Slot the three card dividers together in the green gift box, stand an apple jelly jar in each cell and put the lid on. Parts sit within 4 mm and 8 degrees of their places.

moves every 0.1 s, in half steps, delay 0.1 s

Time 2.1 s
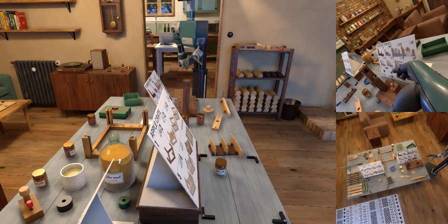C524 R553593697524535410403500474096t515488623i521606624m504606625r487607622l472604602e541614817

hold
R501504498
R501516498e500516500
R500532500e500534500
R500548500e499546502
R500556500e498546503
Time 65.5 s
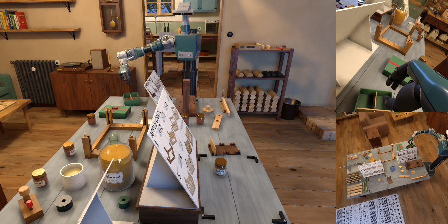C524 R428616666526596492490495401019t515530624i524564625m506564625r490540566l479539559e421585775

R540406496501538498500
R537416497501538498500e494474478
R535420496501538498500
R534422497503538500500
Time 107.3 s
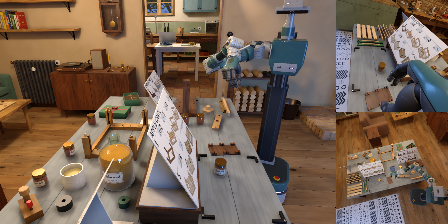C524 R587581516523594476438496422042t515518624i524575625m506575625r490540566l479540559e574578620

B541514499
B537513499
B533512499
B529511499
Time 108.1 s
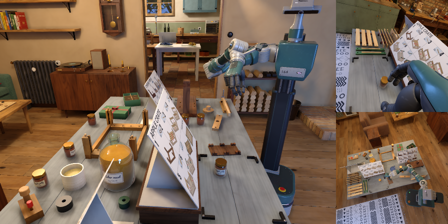C524 R583581489523594476438496422042t515518624i524575625m506575625r490540566l479540559e571578591

B506502499
hold
hold
hold
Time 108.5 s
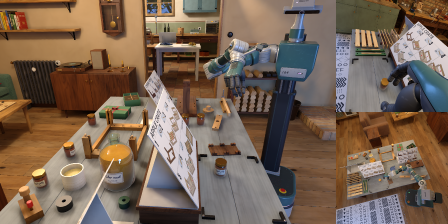C524 R583581487523594476438496422042t515518624i524575625m506575625r490540566l479540559e570578588

hold
hold
R495516489500508500500t500495500i500505500m500506500
R486532478498516499500t500491500i500509500m500510500
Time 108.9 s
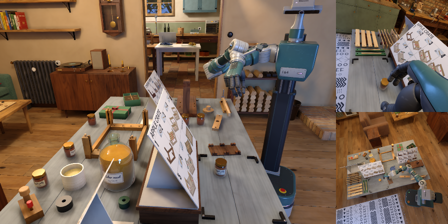C524 R583581487523594476437496422042t515518624i524576625m506575625r490540566l479540559e570578588

R478552465500524497500i500508500
R473562456500530497500
R471570452500536497500
R471570452497538498500
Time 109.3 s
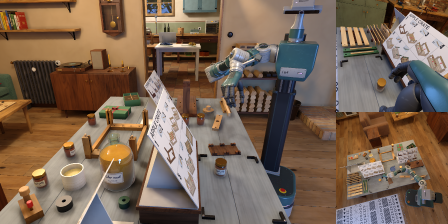C524 R577592478521594472424497435060t515509624i524584625m506585625r490540566l479540559e572582584

R471570452497538498500
R469572451497538498500
R465576446497536498500
R462580443496534499500e534520446
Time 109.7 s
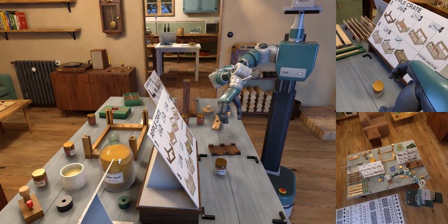C524 R570607468515593466410499457060t515509624i524584625m506585625r490540566l479540559e578589576

R463584442497536500500e540516440
R464580444497538500500
R468572448496534499500
R473562456496530499500
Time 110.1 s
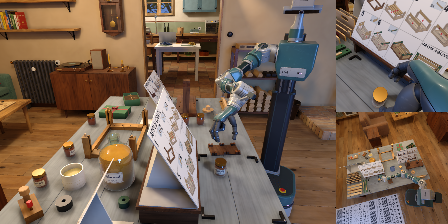C524 R562624455507592462402500481060t515509624i524584625m506585625r490540566l479540559e586592564

R480548469497522500500
R490532483497514500500
R496516495
R500504500
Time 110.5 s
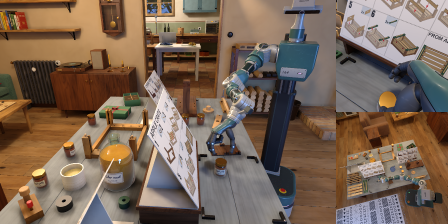C524 R559633449503591459400500494060t515509624i524584625m506585625r490540566l479540559e594593555

hold
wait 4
R502496501
hold
R503496502
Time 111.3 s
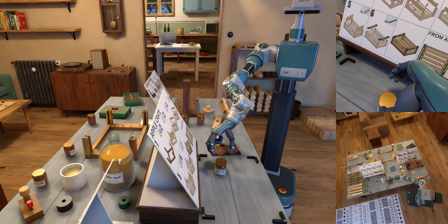C524 R558634449502591459400500495060t515509624i524584625m506585625r490540566l479540559e595593554

hold
hold
R504516508
R505536513502502501500
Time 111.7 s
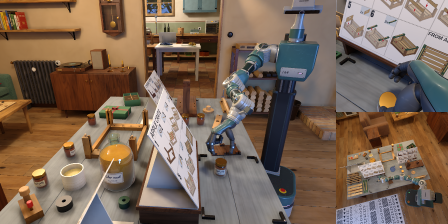C524 R558633449502591459400500495060t515509624i524584625m506585625r490540566l479540559e594593554

R505550513
R504548505
R503542502
R504532501
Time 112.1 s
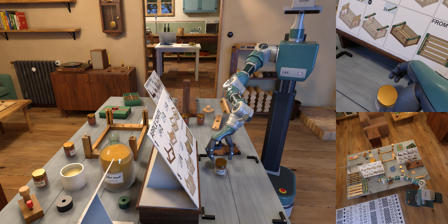C524 R558643451502592460400500495060t515509624i524584625m506585625r490540566l479540559e596597555

R503516502
hold
hold
hold
R504498501t500505500i500497500m500498500
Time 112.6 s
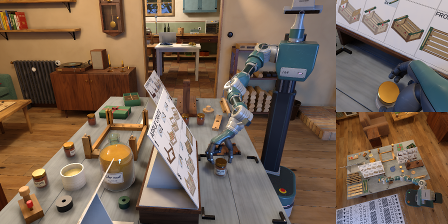C524 R559647451502592460400500495060t515509624i524584625m506585625r490540566l479540559e597598555

R503500500t500510500i500491500m500492500
Rt500514500i500488500m500488500
Rt500512500i500488500m500488500
R503498502t500498500i500496500
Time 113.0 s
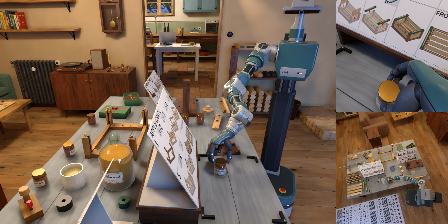C524 R559647451502592460400500495044t515517624i524576625m506576625r490540566l479540559e597598555

Rt500506499i499497499m500499499r500500499
R504500501t501515497i499495498m500497498r500500497l500500497
Rt501523496i499493499m500495498
Rt501520497i499492499r500500497
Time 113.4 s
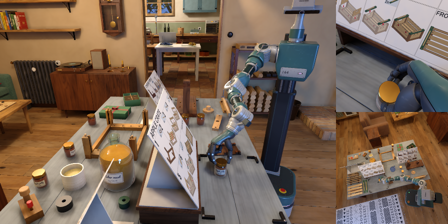C524 R559647451502592460400500495043t515517624i524575625m506575625r490540564l479540558e597598555

Rt502520496i499489498m500491498r500500497l501500498
R502496501r500500497l501501498
R502478501r500500497l500501498e491486499
R502452501r500500497l500500498
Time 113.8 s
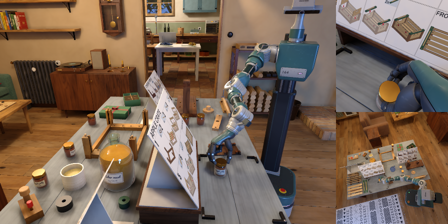C524 R559647451502592460400500495042t515518624i524575625m507576625r490540561l479540555e597598555

R502422501
R508404503498498499500r500501498l500501498
R515394513500496500500
R527396524500494500500
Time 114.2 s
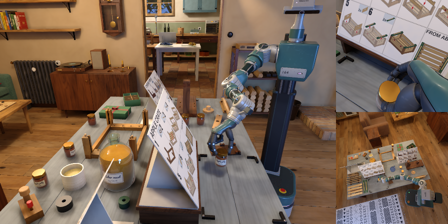C524 R559631451502591459400500495042t515518624i524575625m507576625r490540558l479541552e593594556

R546412543501488498500r499501499l500501499
R562428557503482500500e463498552
R573440567503480500500e462498556
R574444568503480500500r500502499
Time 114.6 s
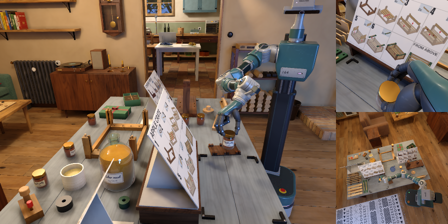C524 R568614461505592460401500486042t515518624i524575625m507576625r490541557l478542551e586592564

R576446566503480500500
R576446566503482500500
R574444568501482498500
R574444568501482498500e480488532
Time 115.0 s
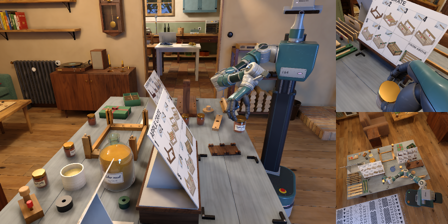C524 R583603475510592462404500473042t515518624i524575625m507576625r490543556l478542551e581592573

R574444568503478500500
R576444566503476500500
R574444565503476500500
R571444566503478500500e488480513
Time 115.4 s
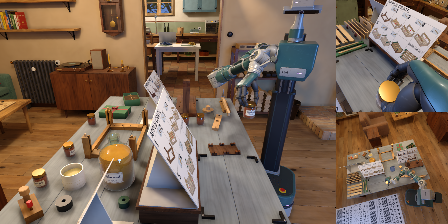C524 R597592489515592465409500459042t515518624i524575625m507576625r490543556l478542551e577590579

R567448560503480500500e481460513
R559454552503484500500e474446516
R545466540501488498500e478450516
R533476529501492498500e484460516
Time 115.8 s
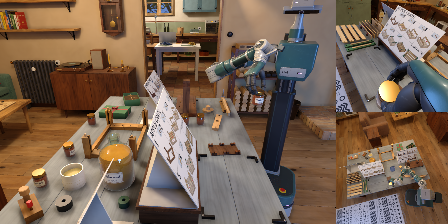C524 R609583501519593468414500448042t515518624i524575625m507576625r490543556l478542551e573583581

R520488514e490476510
R508494506500498500500
R504498501
hold
